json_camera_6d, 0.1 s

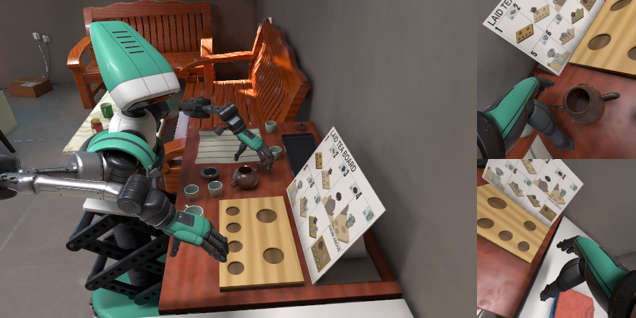R -94 217 784, 4 83 55, 100 -6 1, 96, tips 15 -12 123, 21 106 124, 4 106 125, -13 107 122, -28 104 102. L 54 18 1295, 5 83 55, -89 -22 41, 96, tips 15 23 117, 21 -116 120, 4 -117 119, -13 -117 116, -28 -114 95. Base. Camera 803, -4 -84 -55
{"right": {"position": [-0.094, 0.217, 0.784], "rotation": [-0.038, -0.553, 0.832, 0.998, -0.057, 0.008], "gripper": 0.096, "thumb": [0.015, -0.012, 0.123], "index": [0.021, 0.106, 0.124], "middle": [0.004, 0.106, 0.125], "ring": [-0.013, 0.107, 0.122], "little": [-0.028, 0.104, 0.102]}, "left": {"position": [0.054, 0.018, 1.295], "rotation": [-0.459, 0.505, -0.731, -0.887, -0.218, 0.407], "gripper": 0.096, "thumb": [0.015, 0.023, 0.117], "index": [0.021, -0.116, 0.120], "middle": [0.004, -0.117, 0.119], "ring": [-0.013, -0.117, 0.116], "little": [-0.028, -0.114, 0.095]}, "base": [0.000, 0.000, 0.000]}

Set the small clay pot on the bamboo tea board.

{"right": {"position": [-0.094, 0.217, 0.784], "rotation": [-0.038, -0.553, 0.832, 0.998, -0.057, 0.008], "gripper": 0.096, "thumb": [0.015, -0.012, 0.123], "index": [0.021, 0.106, 0.124], "middle": [0.004, 0.106, 0.125], "ring": [-0.013, 0.107, 0.122], "little": [-0.028, 0.104, 0.102]}, "left": {"position": [0.039, 0.000, 1.261], "rotation": [-0.475, 0.501, -0.724, -0.879, -0.227, 0.419], "gripper": 0.096, "thumb": [0.015, 0.022, 0.117], "index": [0.022, -0.120, 0.117], "middle": [0.004, -0.117, 0.119], "ring": [-0.013, -0.116, 0.116], "little": [-0.028, -0.113, 0.095]}, "base": [0.000, 0.000, 0.000]}
